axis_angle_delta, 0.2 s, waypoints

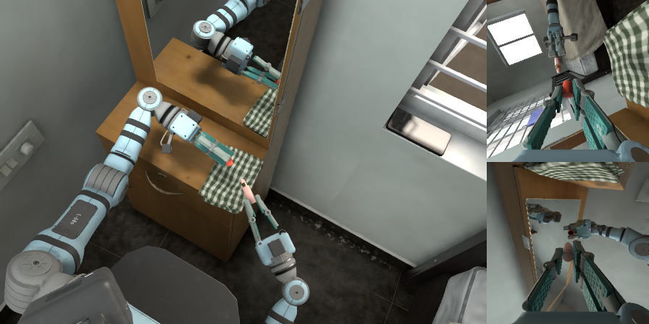R 450 -39 130, 53 82 22, -82 56 -11, 17. L 516 88 150, -5 -98 -21, 36 18 -92, 17. Camera 72 -158 1226, 38 16 -91, 50 -87 5

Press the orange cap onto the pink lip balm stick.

right position: 0.0 0.1 0.0; rotation: 0.45 -0.54 -0.71 0.7; gripper: 0.0
left position: -0.6 -2.1 0.7; rotation: -0.76 0.65 0.08 6.6; gripper: 0.0
